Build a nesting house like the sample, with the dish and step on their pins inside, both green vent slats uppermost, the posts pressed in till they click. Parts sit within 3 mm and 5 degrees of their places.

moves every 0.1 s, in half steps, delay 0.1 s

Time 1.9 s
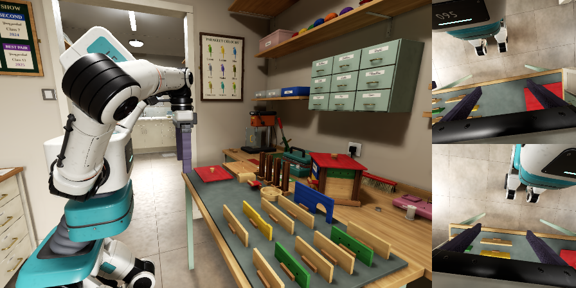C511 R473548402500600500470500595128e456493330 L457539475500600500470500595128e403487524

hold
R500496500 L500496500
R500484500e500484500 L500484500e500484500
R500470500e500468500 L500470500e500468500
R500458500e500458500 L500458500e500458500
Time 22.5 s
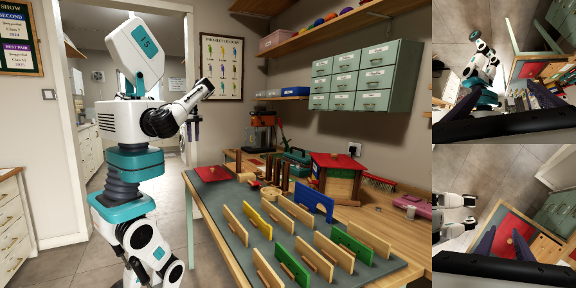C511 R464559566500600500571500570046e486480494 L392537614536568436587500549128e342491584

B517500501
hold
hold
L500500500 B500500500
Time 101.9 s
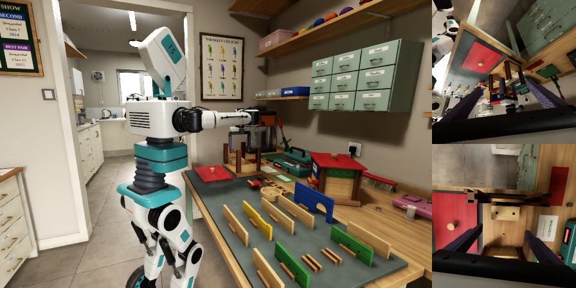C511 R541578573501600500598499522120e545514498 L469537605566568469542500591128e352492606

R524422402498526501500
R526440394498528501500
R531462387498530501500e517488395
R532484381499532503500e510498387
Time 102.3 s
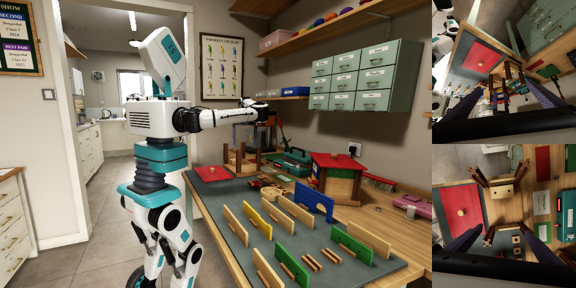C511 R546561552501600501600499503120e551508478 L469537605566568469542500591128e352492606

R532498377498532504500e502508385
R533504378498532501500e492510388
R531516379498532501500
R529534381498532501500
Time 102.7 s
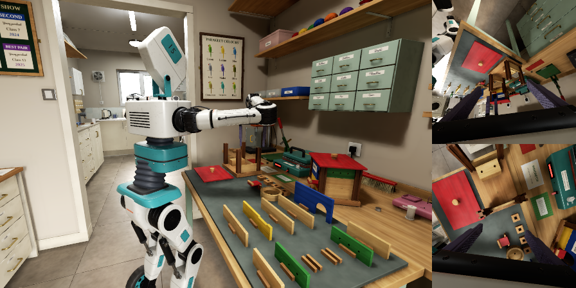C511 R554559526501600501598500479120e552509452 L469537605566568469542500591128e352492606

R530554389498530501500
R527574400498526501500
R524586407498524501500
R523590410498524501500
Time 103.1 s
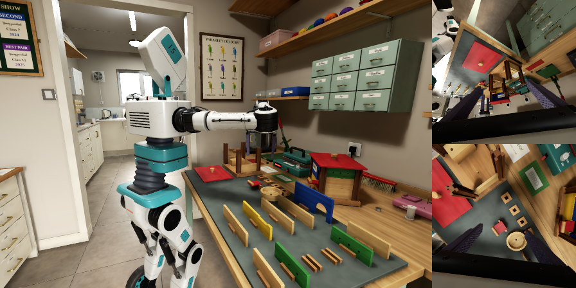C511 R560571502500600501591500458120e545514429 L469537605566568469542500591128e352492606

R524590411500524500500
R524590411499524498500
R520578421499522498500
R516560437500516500500
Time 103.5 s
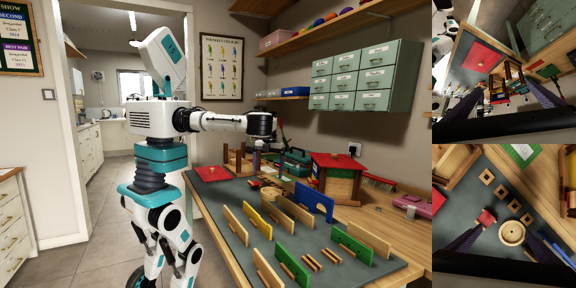C511 R565590482500600500582500442120e535516414 L469537605566568469542500591128e352492606

R512536461500510500500
R504516484
hold
hold
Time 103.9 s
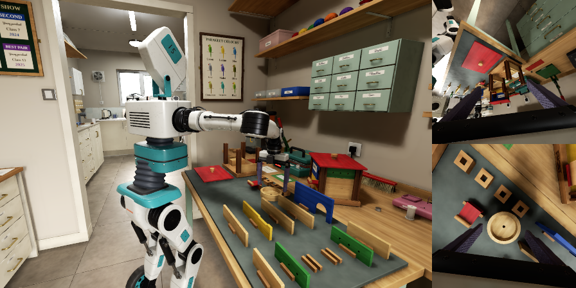C511 R568599473500600500577500436120e531515410 L469537605566568469542500591128e352492606

hold
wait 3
R500530500
R500558500
R500550500
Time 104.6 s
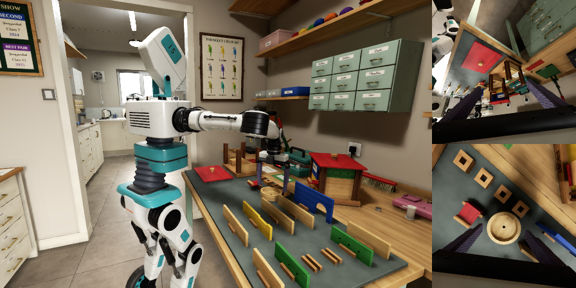C511 R567602473500600500577500436120e532515410 L469537605566568469542500591128e352492606

R500524500
R500508500
hold
hold
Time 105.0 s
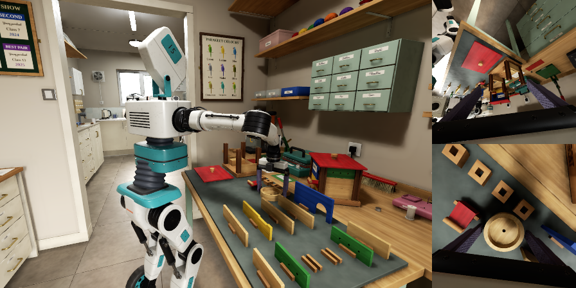C511 R567609473500600500577500436120e533515412 L469537605566568469542500591128e352492606

hold
R500500500500500500460
R500500500500500500460
R500500500500500500460
R500500500500500500460
R500500500500500500490
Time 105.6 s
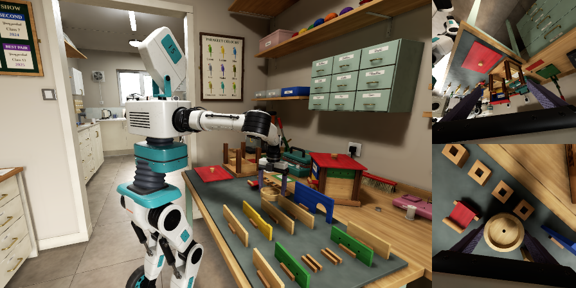C511 R568609473500600500577500436103e533515412 L469537605566568469542500591128e352492606

R500500500500500500490
R500488500500500500490
R498468501e494502490
R496440516e496504493
R490410538500498500500e506502506
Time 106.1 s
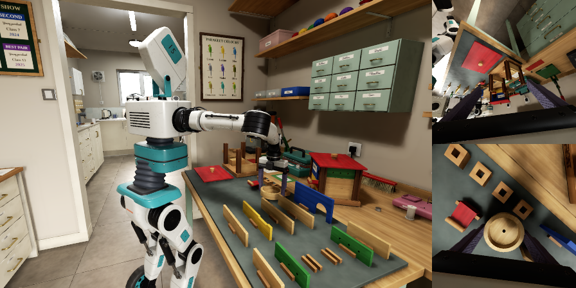C511 R567606473500600500577500436103e532515411 L469537605566568469542500591128e352492606

R485400565500494500500e525502527
R478408589498492501500
R475418603498492501500
R475422608500490500500
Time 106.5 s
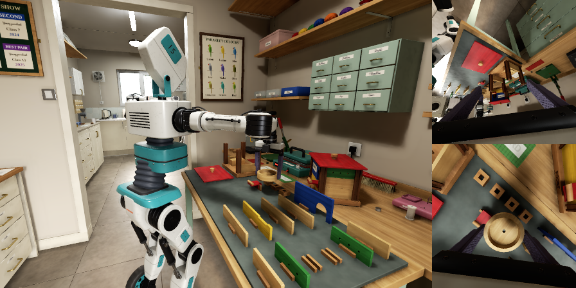C511 R564586486500600500579500438103e537516416 L469537605566568469542500591128e352492606

R473426609500490500500e548484593
R473426609500492500500e545474599
R474426610500492500500
R473430611501490502500
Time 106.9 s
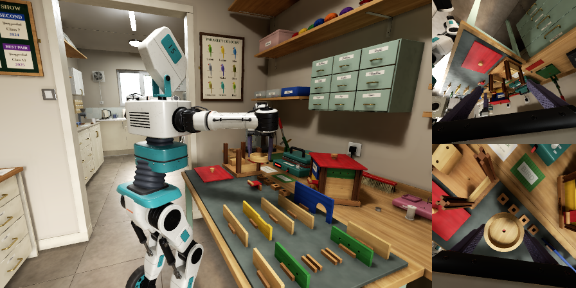C511 R558569510500600499583499444102e548513437 L470537605566568469542500591128e352492606

R472442614503490501500
R471458619502490499500
R471482624502490499500
R470502627502490499500
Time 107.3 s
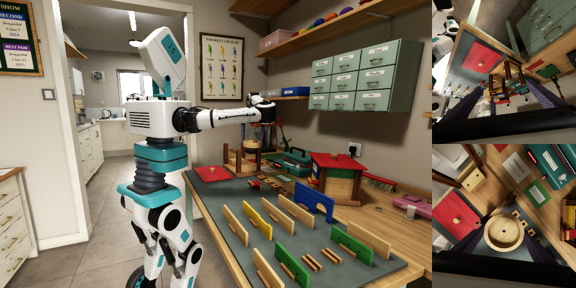C511 R552557535500600499587500450102e552507462 L469537605566568469542500591128e352492606

R474528613502490499500
R479558591502492499500
R488586558502494499500
R496606525
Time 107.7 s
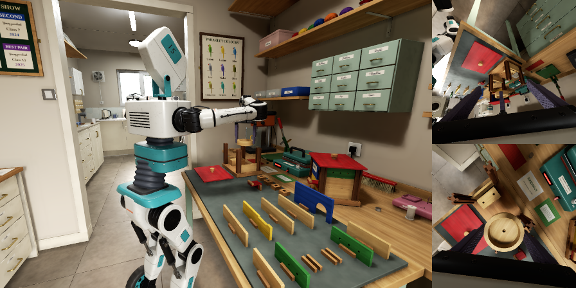C511 R546562559500600499590500456102e549508486 L469537605566568469542500591128e352492606

R501618506
R503624498e503550489
R502606496e501540490
R501576497e500528496
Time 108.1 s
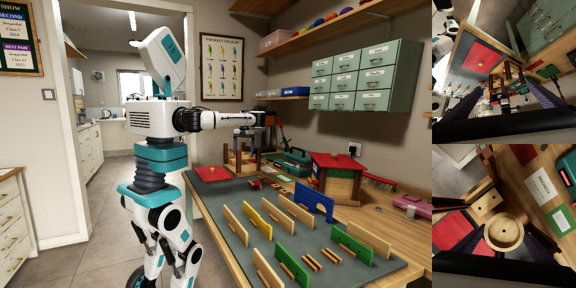C511 R546587562500600499590500457102e549518488 L470537605566568469542500591128e352492606

R502544499
R500516500
hold
hold
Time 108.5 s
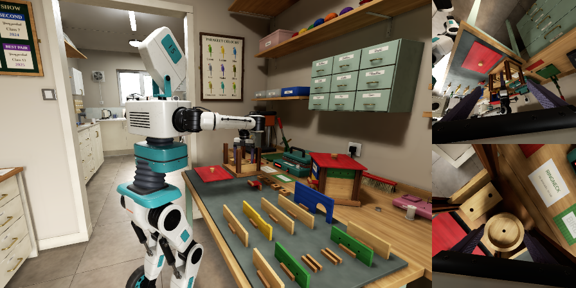C511 R546598562500600500590500457102e549522488 L469537605566568469542500591128e352492606

R500500500
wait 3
R500500500
R500502500
R500506500501500502500
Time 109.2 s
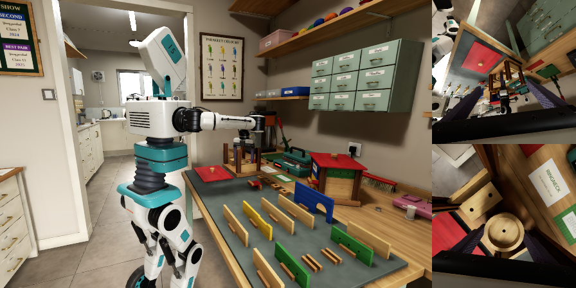C511 R546598562500600500590500457102e549522488 L469537605566568469542500591128e352492606

R500508500
R500510500
R500510500
R500512500
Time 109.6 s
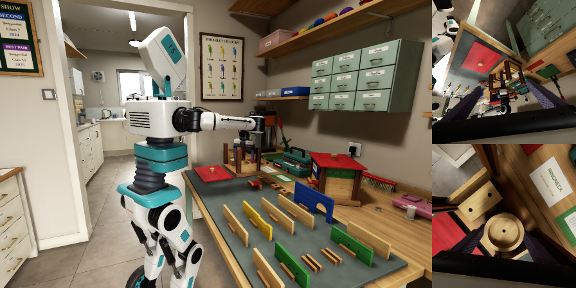C511 R546600562499600500590501457102e549523488 L469537605566568469542500591128e352492606

R500512500
R500512500
R500510500
R500506500
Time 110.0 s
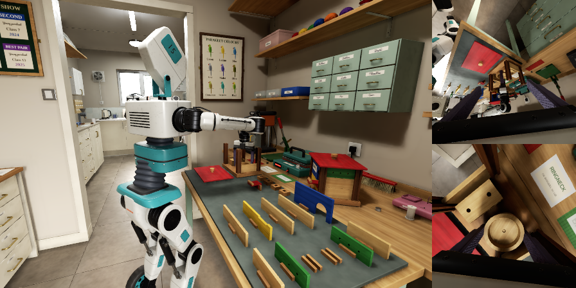C511 R546602562499600500590501457102e549524488 L469537605566568469542500591128e352492606

hold
hold
R500500500500500500500
hold
hold
hold
R500500500500500500518
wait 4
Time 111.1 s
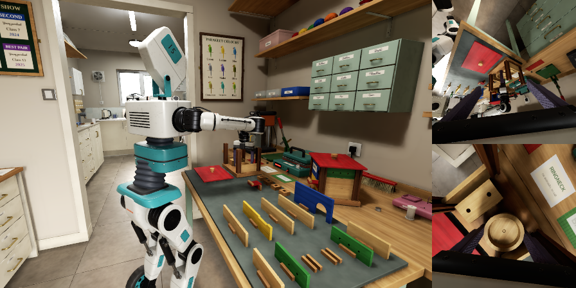C511 R546602562500600500590500457102e549524488 L469537605566568469542500591128e352492606

hold
R500486500
R500444500
R500402500
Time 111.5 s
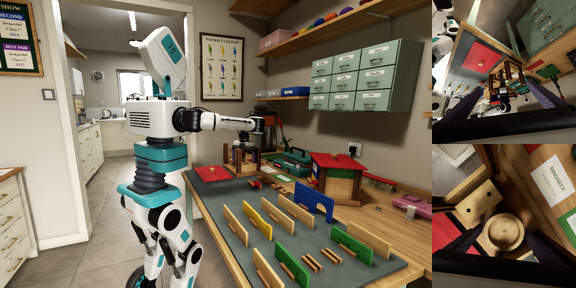C511 R545601562500600500590500457120e549524488 L469537605566568469542500591128e352492606

R499384498
R500382500
R500382500
R500394500
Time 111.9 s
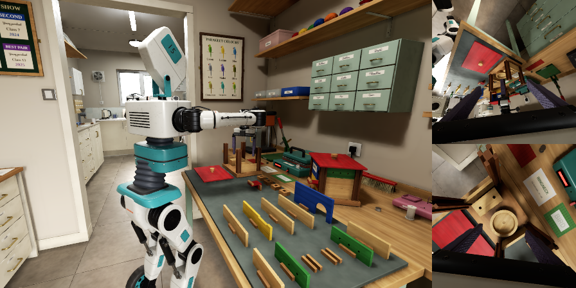C511 R546578562500600500590500457120e549514487 L469537605566568469542500591128e352492606

R500432500
R500472500
R500494500
hold
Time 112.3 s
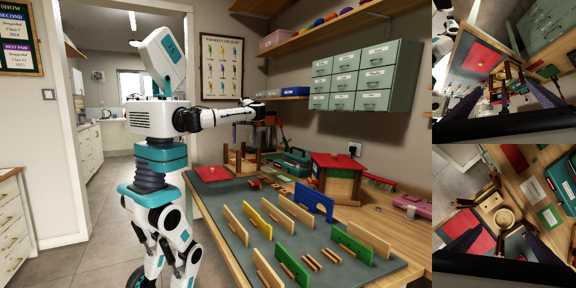C511 R546562562500600500590500457120e549508488 L469537605566568469542500591128e352492606

R500500500
hold
R501500495500498500460
R505500474500496500460
R514500445500492500460
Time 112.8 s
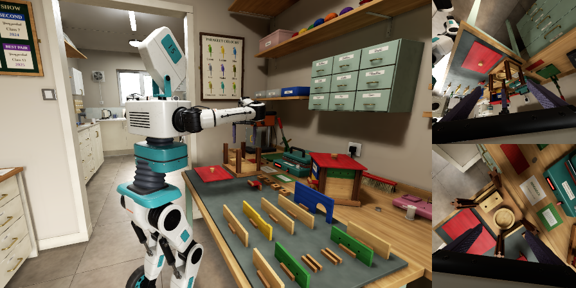C511 R546562562500600500591500458120e549507488 L469537605566568469542500591128e352492606

R523500410500484500500
R530502382498480501460
R533500371498478501460
R532500370498478501460
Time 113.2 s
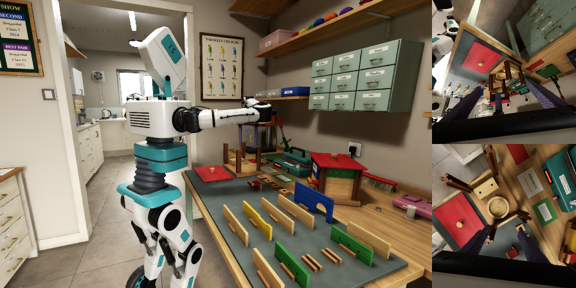C511 R550562544500600500595500467080e552509470 L469537605566568469542500591128e352492606

R529500369498478501460
R531502368498476501470
R532508370498476501500
R532516370498478501500
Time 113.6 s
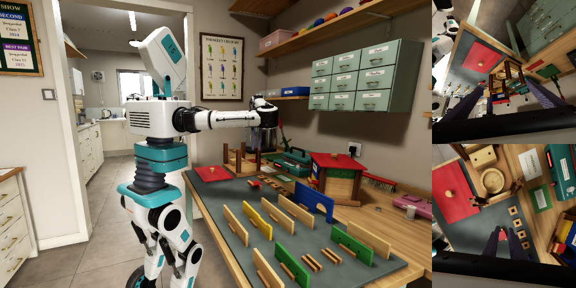C511 R557562516501600501599500484022e550512442 L469537605566568469542500591128e352492606

R532524370498478501500
R532530370498478501500
R532534370498478501500
R533534371498478501500e433512421 Le500500500
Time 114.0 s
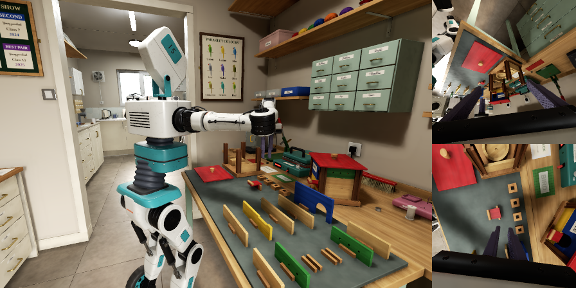C511 R565567487500600501600500501022e538515418 L469537605566568469542500591128e352492606

R533534371497476499500e433514433
R533534371499476498500e434510444
R532534370499478498500e438508453
R532542377500478500500
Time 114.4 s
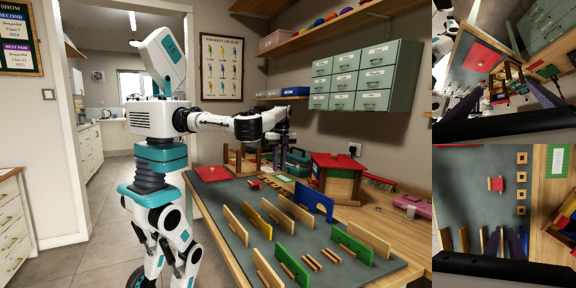C511 R572575459500600500598500518022e523517402 L469537605566568469542500591128e352492606

R527566396500480500500
R519584419497486499500
R511574452497492499500
R505552481499496498500e497506499
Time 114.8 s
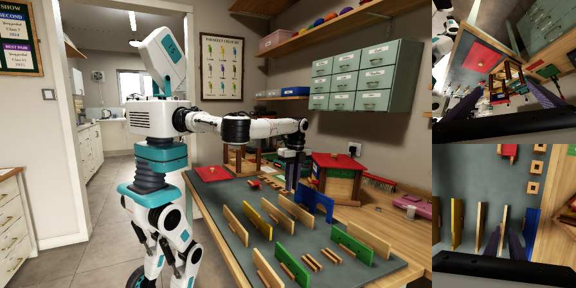C511 R578588436499600501595500532022e514517396 L469537605566568469542500591128e352492606

R502524496
hold
hold
R500500500
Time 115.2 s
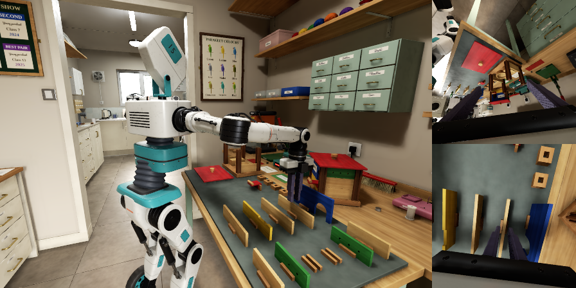C511 R578595433500600500594500533022e514518396 L469537605566568469542500591128e352492606

hold
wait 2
R501536502
R501568502
R500558500
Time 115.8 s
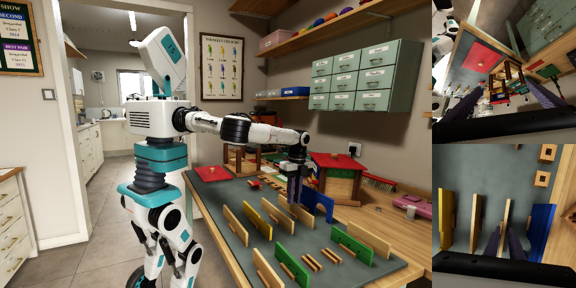C511 R578600433500600500594500533022e514518396 L469537605566568469542500591128e352492606

R500528500
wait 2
R500500500
hold
R500500500500500500478
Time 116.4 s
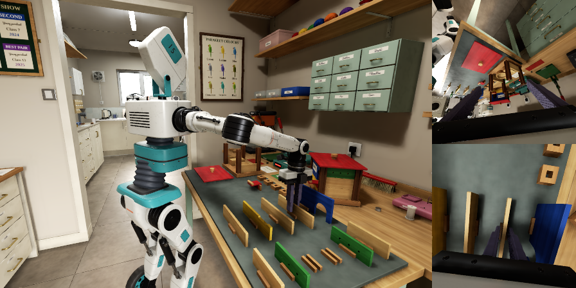C511 R578606433500600500594500533022e516518397 L469537605566568469542500591128e352492606

hold
hold
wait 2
R500500500
R500496500
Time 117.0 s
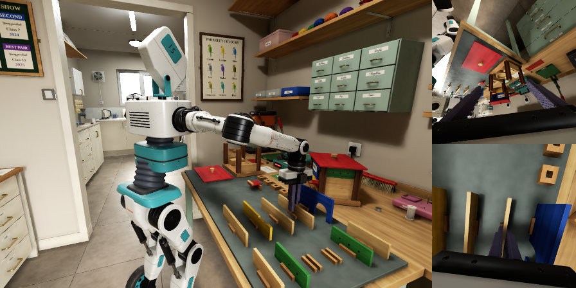C511 R578606433500600500594500533008e516518397 L469537605566568469542500591128e352492606

R500480500e494508497
R497458506
R488432528
R477418555
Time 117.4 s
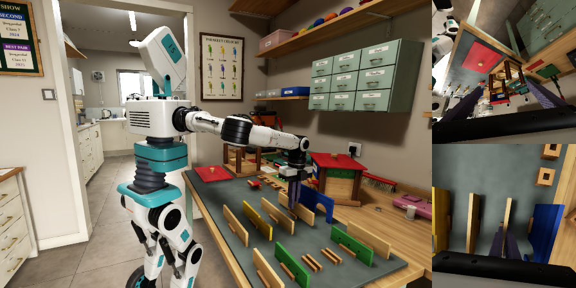C511 R578602434500600500594500533008e515519397 L470537605566568469542500591128e352492606

R466422585
R459436603e529502518
R457442611e545504529
R458442613e552500537
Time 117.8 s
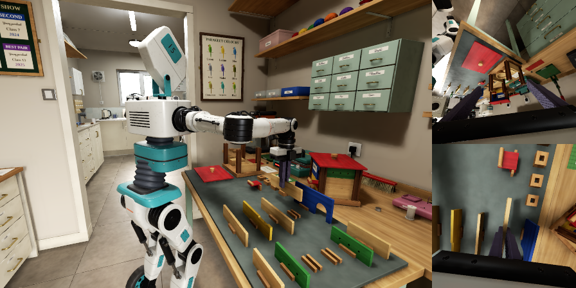C511 R571585451501600500594499533008e517517398 L469537605566568469542500591128e352492606

R455442613
R456442614
R456444614
R455444613
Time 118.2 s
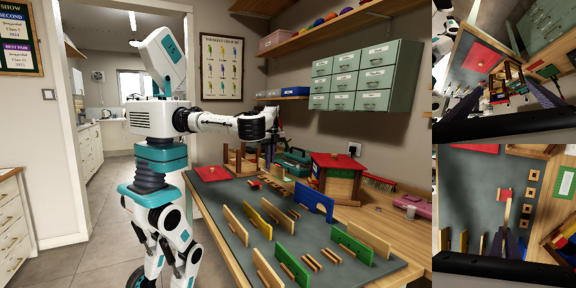C511 R562573475501600500594500533008e530516408 L469537605566568469542500591128e352492606

R457442611
R458442613
R456448614e552468608
R454456615
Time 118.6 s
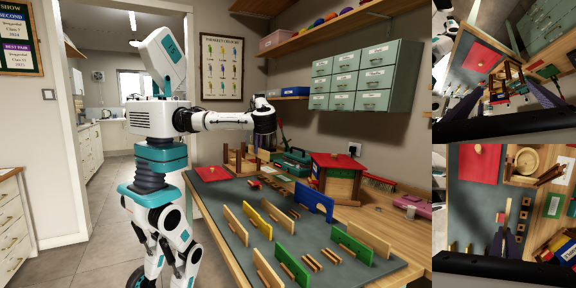C511 R552560500500600500594500533008e544513428 L469537605566568469542500591128e352492606

R453470618
R453486621
R454494622
R455496620
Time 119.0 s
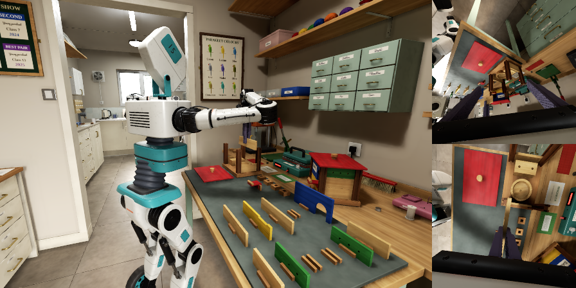C511 R542553525500600499594500533008e552506454 L469537605566568469542500591128e352492606

R455498620e489478616
R455500620
R458506613
R461518600
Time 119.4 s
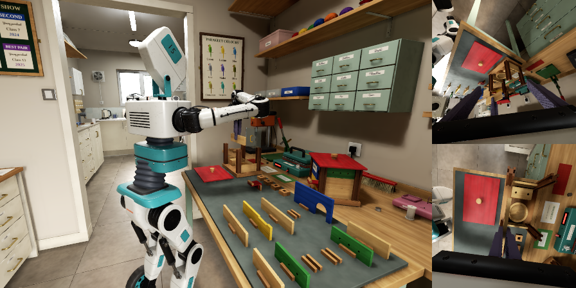C511 R532553551500600499594501533008e550502481 L469537605566568469542500591128e352492606

R476530565
R490536534
R500526512
hold
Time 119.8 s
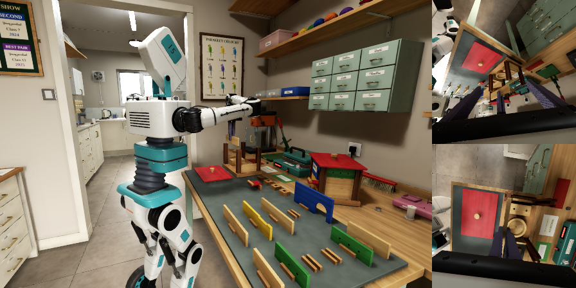C511 R525558567500600499594500533008e545503495 L469537605566568469542500591128e352492606

hold
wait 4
R500500500
R498502501
R497506499
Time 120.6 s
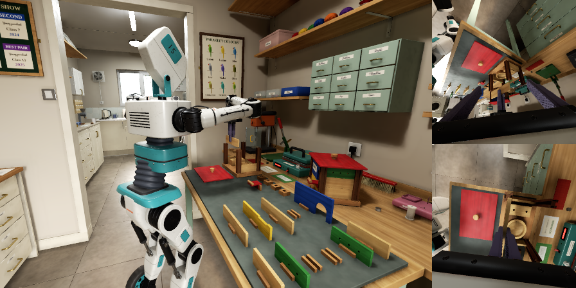C511 R526559567500600500594500533008e545504495 L469537605566568469542500591128e352492606

R499510498
R502510499
R500510500
R500512500
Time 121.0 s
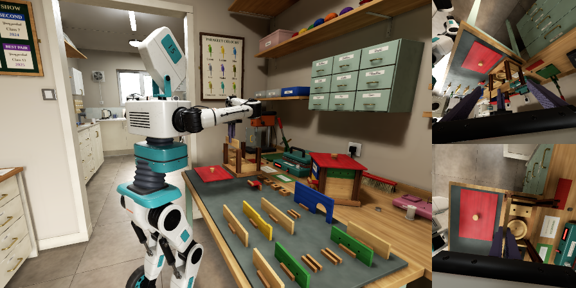C511 R526561567500600500594500533008e545505495 L469537605566568469542500591128e352492606

R500512500
R500510500
R500510500
R500508500
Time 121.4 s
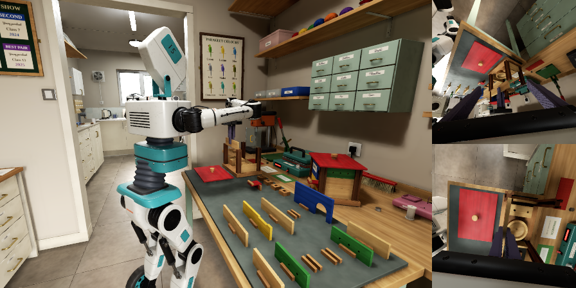C511 R525563567500600500594500533008e546506495 L469537605566568469542500591128e352492606

R500504500
hold
hold
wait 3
R500544500
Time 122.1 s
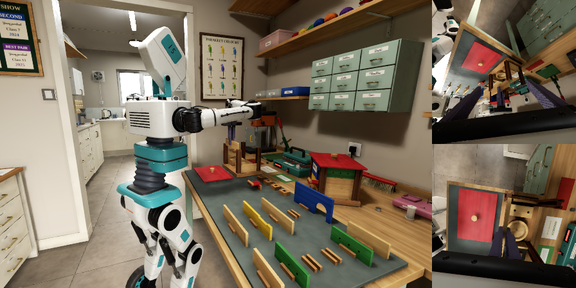C511 R525565567500600500594500533008e546507495 L469537605566568469542500591128e352492606

R500586500
R500604500
R501600502
R500600500
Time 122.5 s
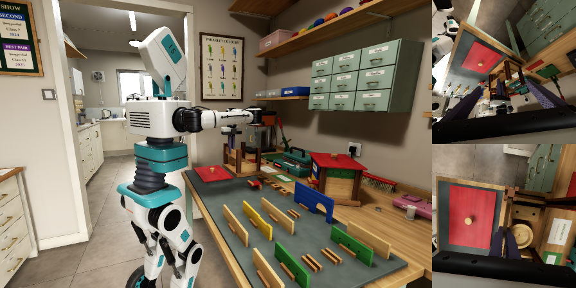C511 R525582567500600500594500533008e546514495 L469537605566568469542500591128e352492606

R500596500
R500566500
R500534500
R500512500
